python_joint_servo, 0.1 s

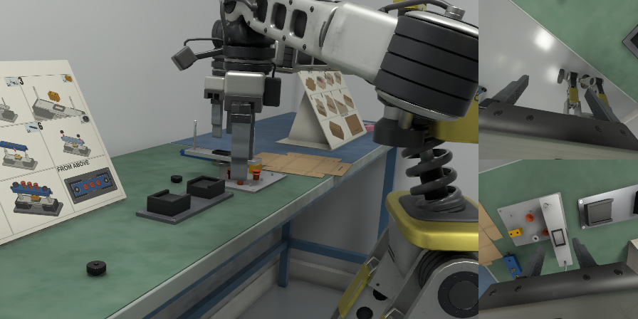R joints 82 51 -76 120 -90 99 -90, 375 -187 124, 0 0 -100, 39 92 0, 54. L joints 89 79 -74 133 101 -102 55, 301 292 166, 0 0 -100, 0 -100 0, 110. Torso joints 405. Base. Camera 255 1020 331, 7 -97 -22, -100 -8 5
right.servo_j([1.434, 0.897, -1.327, 2.090, -1.574, 1.730, -1.562])
right.gripper.move(0.054)
left.servo_j([1.561, 1.386, -1.285, 2.327, 1.762, -1.772, 0.960])
left.gripper.move(0.110)
torso.move(0.405)
base.move(0.000, 0.000, 0.000)

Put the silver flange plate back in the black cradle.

right.servo_j([1.424, 0.899, -1.333, 2.092, -1.586, 1.721, -1.568])
